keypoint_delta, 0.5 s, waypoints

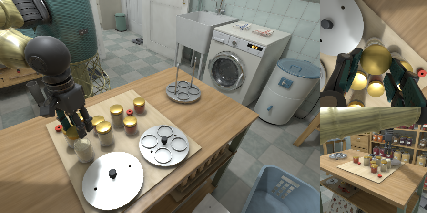R -244 405 368, 0 100 0, -90 0 44, 51. Base. Camera 565, 2 65 76, 100 -3 0

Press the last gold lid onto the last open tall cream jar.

R502544501493500504507500495 B500500501
